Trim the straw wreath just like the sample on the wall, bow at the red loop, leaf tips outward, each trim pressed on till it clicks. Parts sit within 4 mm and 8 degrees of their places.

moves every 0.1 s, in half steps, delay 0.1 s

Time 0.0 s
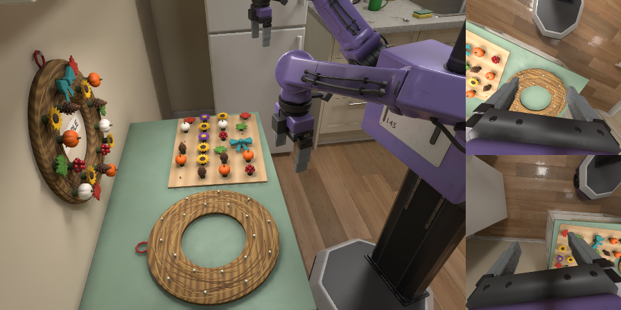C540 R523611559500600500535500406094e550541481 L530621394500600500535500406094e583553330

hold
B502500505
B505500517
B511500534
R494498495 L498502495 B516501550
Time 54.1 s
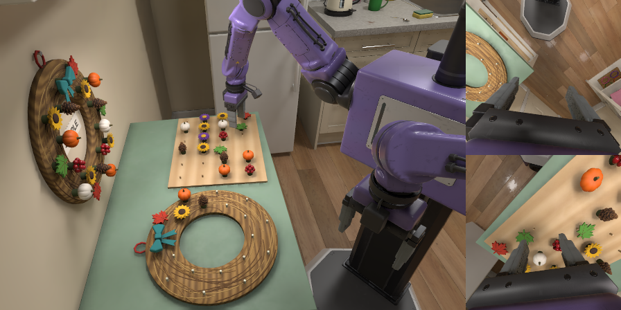C540 R498662496500600499455500411061e516541444 L557621331500600500568500426094e631552293

R516504560502516501500
R507500529
hold
hold
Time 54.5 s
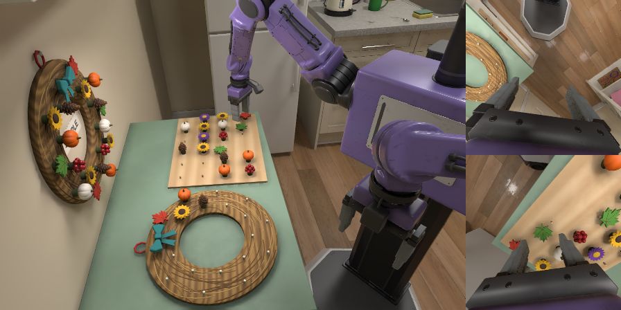C540 R501663506500600500447500415061e515544453 L558621331500600500568500426094e631552293

hold
hold
R502500501
hold
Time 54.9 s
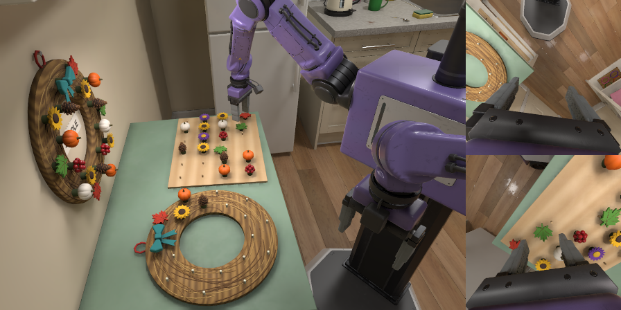C540 R501663506500600500447500415061e514544452 L558621331500600500568500426094e631552293

hold
R500500500
hold
R500504500
R500526500
R500550500
R500562500
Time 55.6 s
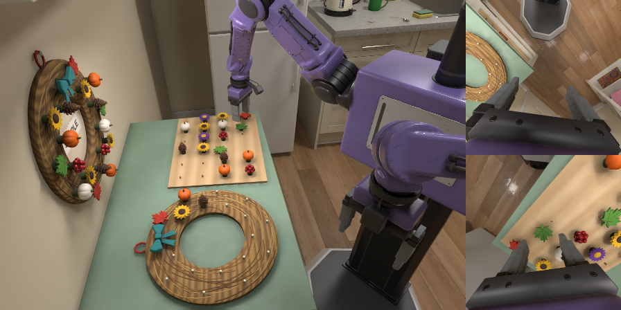C540 R501664506500600500447500415061e514545453 L558621331500600500568500426094e631551293

R499556502
R500540500
R500522500
R500508500
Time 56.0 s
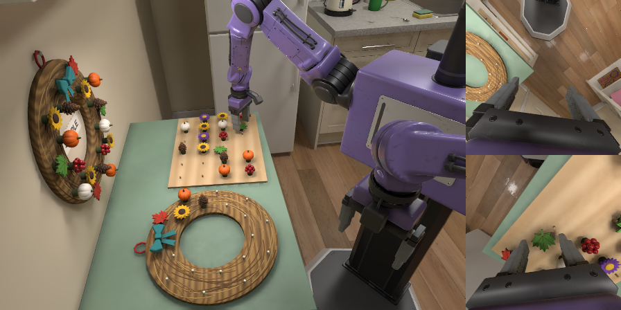C540 R501674506500600500447500415061e512550460 L557621331500600500568500426094e631552293

R500502500
hold
hold
R500498500500500500460
R500498500500500500460
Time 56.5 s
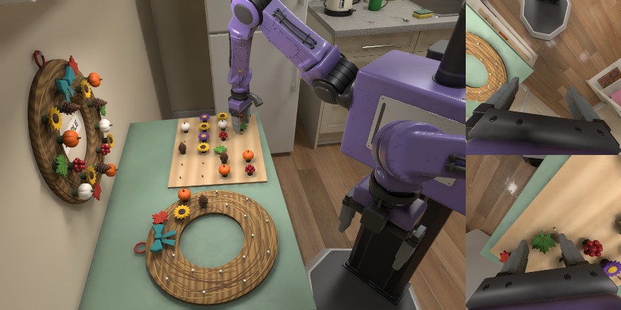C540 R501676506500600500447500415061e511550461 L558621331500600500568500426094e631552293

R500498500500500500460
R500498500500500500490
R500498500500500500490
R502500501500500500490
hold
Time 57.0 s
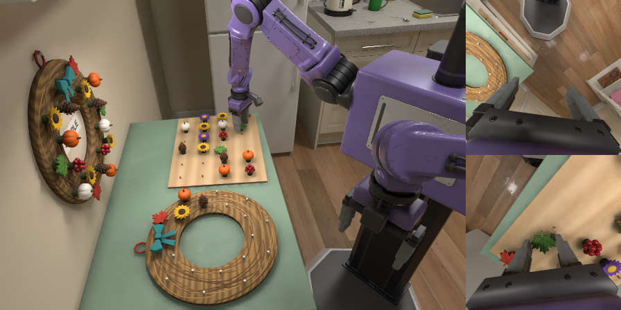C540 R501675506500600500447500415048e511550461 L558621331500600500568500426094e631551293

hold
hold
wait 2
R499464497
R499428493e514464447
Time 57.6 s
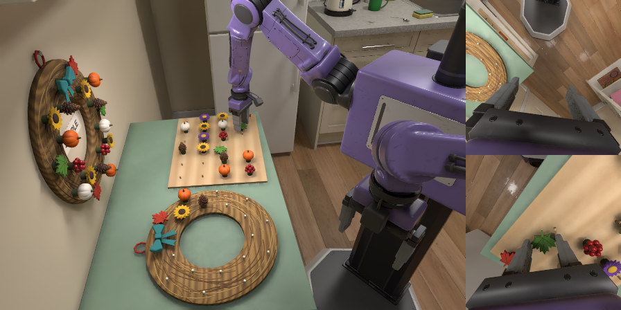C540 R501675506500600500447500415048e511550461 L558621331500600500568500426094e631551293

R494400472500508500500
R489402443500520500500
R480430408498532499500
R473464384498538499500
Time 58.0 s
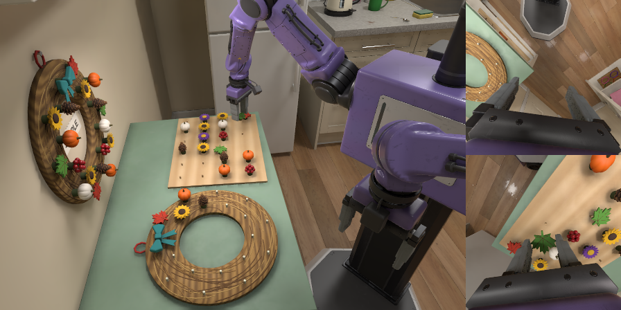C540 R499659500499600501441500420048e515542448 L558621331500600500568500426094e631551293

R470490371498542499500
R469498366498544499500e522500389
R471500365498544499500e527506392
R471502365498544499500e533510398
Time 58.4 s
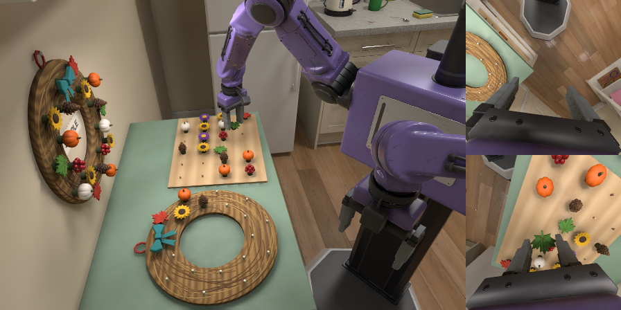C540 R493656477500600501422501438048e519540428 L557621331500600500568500426094e631551293

R472502363498542499500e540510406
R471502365497544501500e544512412
R471504365497544501500e545516418
R473508366497544501500e546520425
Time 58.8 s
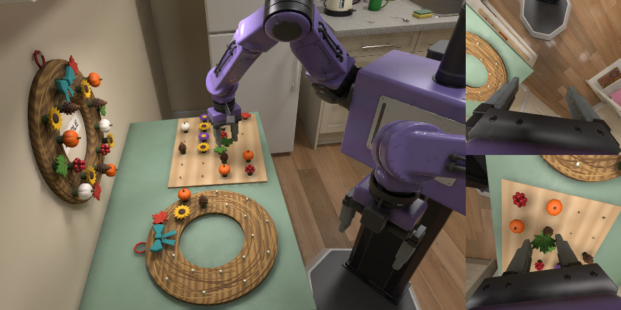C540 R488656453500600501408500461048e526542409 L558621331500600500568500426094e631551293

R474510364497544501500e543522435
R475510367498542499500e537510459
R479508385498536499500e525498486
R482506409497528501500e513488505
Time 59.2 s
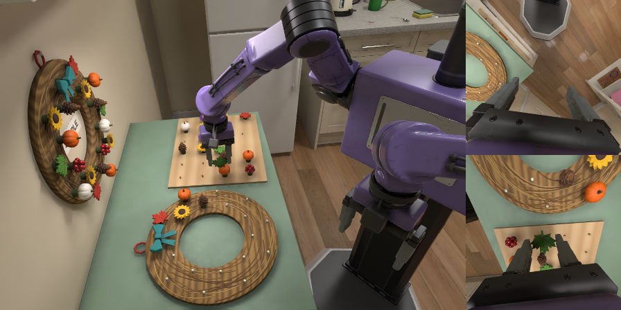C540 R483658429500600501401500487048e534545396 L558621331500600500568500426094e631551293

R488502446497518501500e502488513
R493500474e497488514
Re496492512
hold
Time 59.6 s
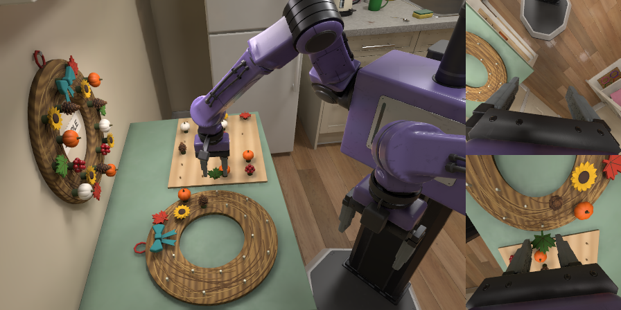C540 R481658420500600500400500497048e535544397 L558621331500600500568500426094e631551293

hold
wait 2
R502504488e500498504
R500512478e495496509
R500536478e477508509
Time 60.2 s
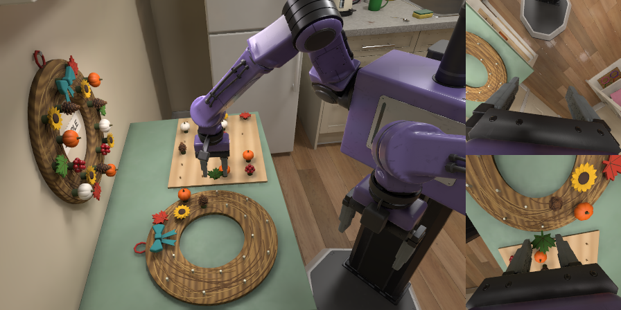C540 R481658419500600500400500497048e535543398 L558621331500600500568500426094e631551293

R499560488
R499566497
R500556500
R500540500
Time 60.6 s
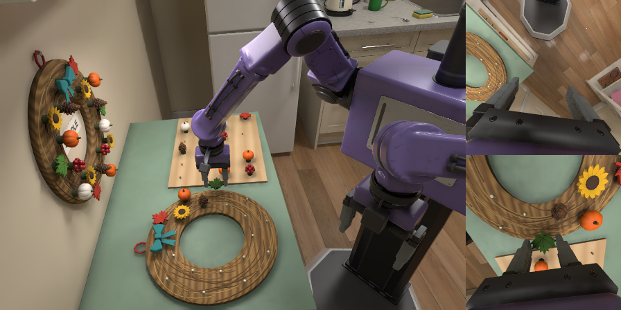C540 R481667417501600500400501497048e529546399 L558621331500600500568500426094e631552293

R502530501
R500518500
R502512501
hold
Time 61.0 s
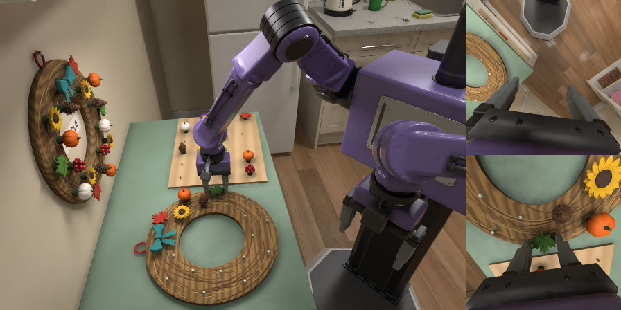C540 R480672417500600500400500497048e525548400 L558621331500600500568500426094e631552293

hold
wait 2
R502504501
R502496501
hold
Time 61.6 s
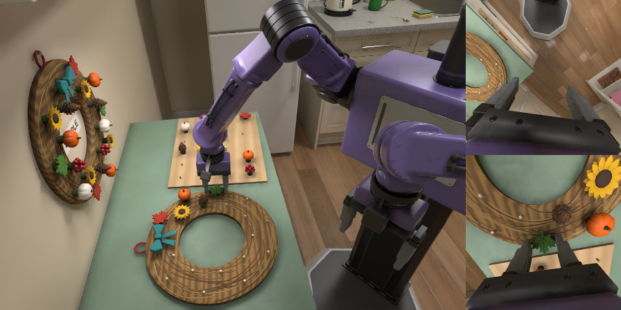C540 R480672417500600500400500497048e525548400 L558621331500600500568500426094e631552293

R502494501
hold
hold
hold
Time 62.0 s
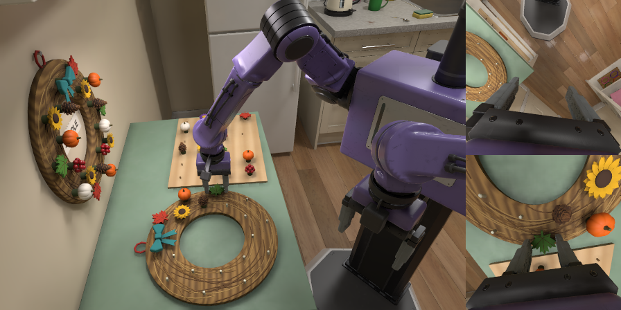C540 R481672417500600500400500497048e526548400 L557621331500600500568500426094e631552293

hold
R500500500
R500502500500500500514
R500502500500500500513
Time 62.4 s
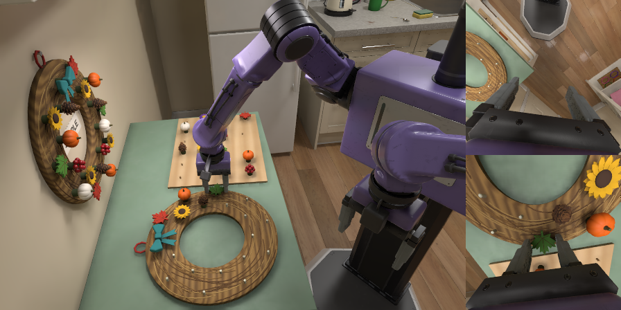C540 R481672417500600500400500497048e526548400 L557621331500600500568500426094e631552293

hold
hold
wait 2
R501468503
R501438512500498500500
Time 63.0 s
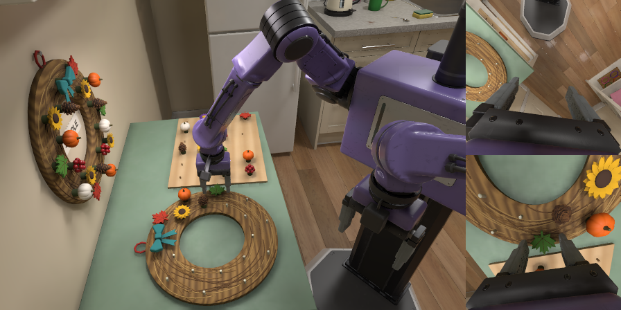C540 R480672417500600500400500497061e525548400 L557621331500600500568500426094e631552293

R503420542500490500500
R504428579500482500491
R502454612500472500500e493466557
R500480629501466498500e471478568
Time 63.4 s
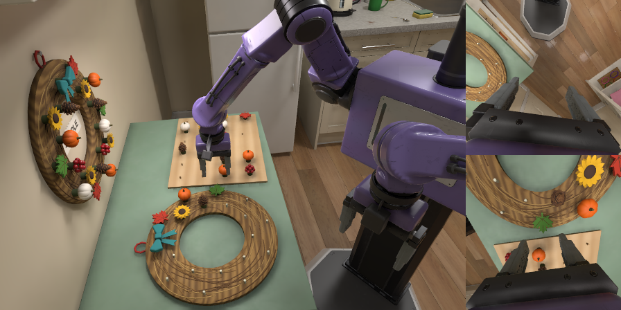C540 R481659425499600500401499490052e531541404 L558621331500600500568500426094e631552293

R501498636501464498500e459488578
R503502637501464498500
R503502637502464501500
R503500637502462501500
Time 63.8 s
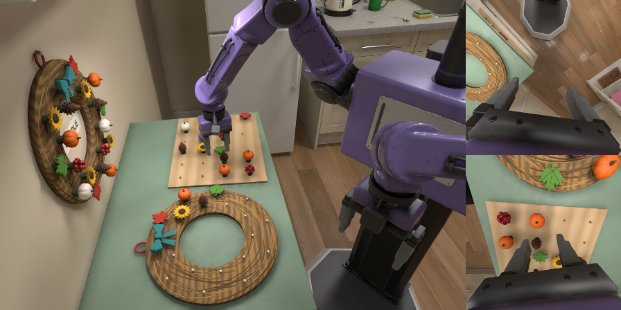C540 R481658450500600499405500468052e526538418 L557621331500600500568500426094e631552293

R503502637502462501500
R502504639503462499500
R502510639503464499500
R501518636503464499500
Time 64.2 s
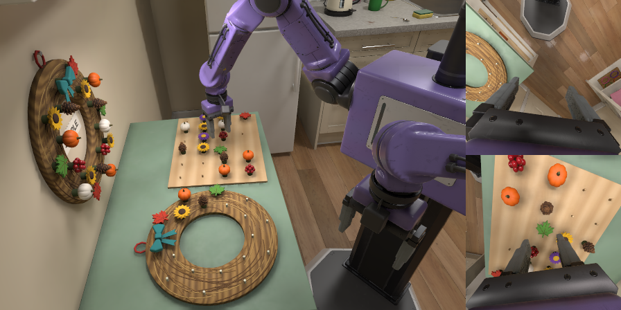C540 R482658474500600499416500446052e521537436 L558621331500600500568500426094e631552293

R502522634502462501500
R501524632502464501500e477536587
R504520613502470501500e476536562
R502512587502476501500e477534535
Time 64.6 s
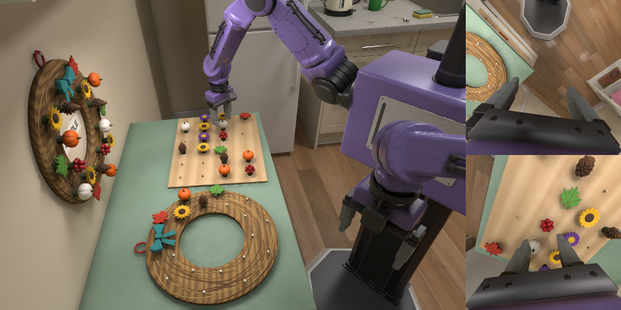C540 R483662498500600499430500429052e517542454 L558621331500600500568500426094e631552293

R501504550e484522514
R499500524e489512499
hold
hold
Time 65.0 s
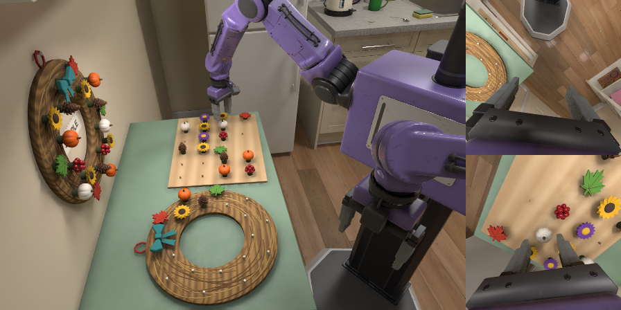C540 R483663507500600500436500423052e514547459 L557621331500600500568500426094e631552293

hold
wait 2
R498520499500498500500
R497540496
R497554496
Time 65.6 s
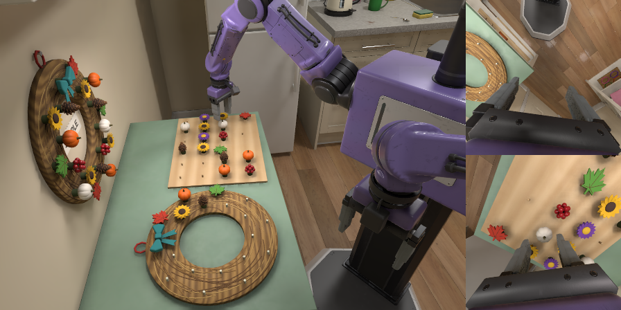C540 R483664507500600500436500423052e513547459 L558621331500600500568500426094e631552293

R498552499
R500538500
R500524500
hold
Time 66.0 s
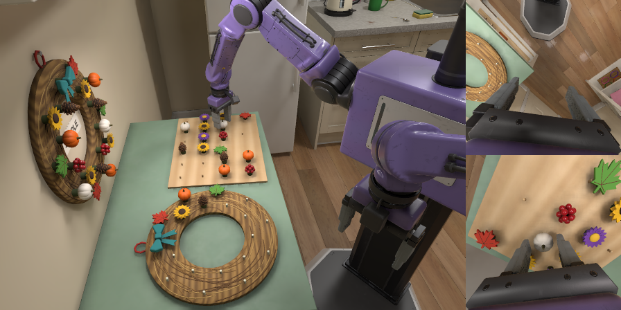C540 R483673507500600500436500423052e511552463 L557621331500600500568500426094e631552293

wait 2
R502500501500500500460
R502498501500500500460
R501498498500500500460
R501498498
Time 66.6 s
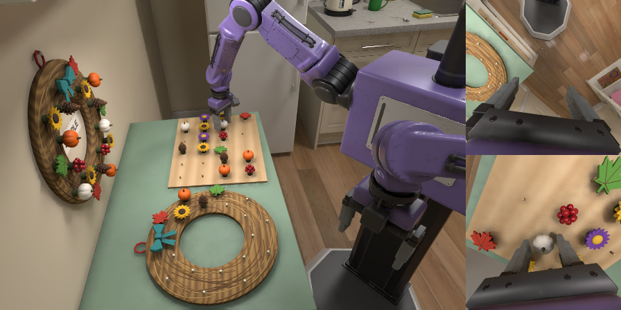C540 R483674507500600500436500423052e510553463 L557621331500600500568500426094e631552293

hold
R500500500500500500462
hold
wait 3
R501456498
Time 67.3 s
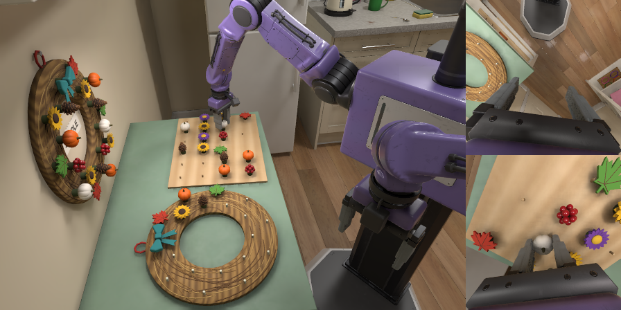C540 R483674507500600500436500423037e510553463 L558621331500600500568500426094e631552293

R500416491
R502394462
R508406429
R509438396501498498500
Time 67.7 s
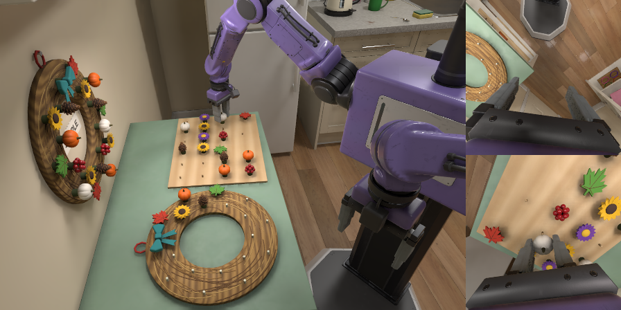C540 R482663505499600500436500423037e514546457 L557621331500600500568500426094e631552293

R508470378499496497500
R509492367
R511500363498496499500
R511500363
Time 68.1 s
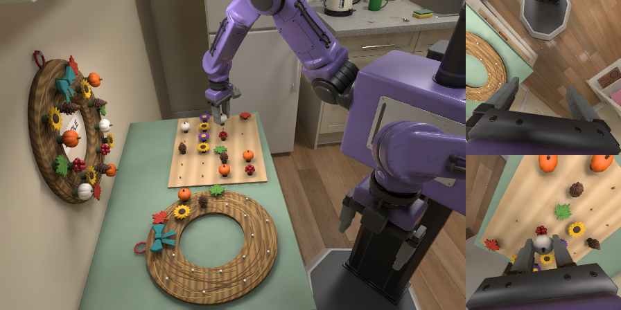C540 R484655485500600501438501422037e520538441 L558621331500600500568500426094e631552293

R513500362498496499500e535486417
R512500362498496499500e536490418
R512502362498496499500e542494420
R511502363498496499500e544498424
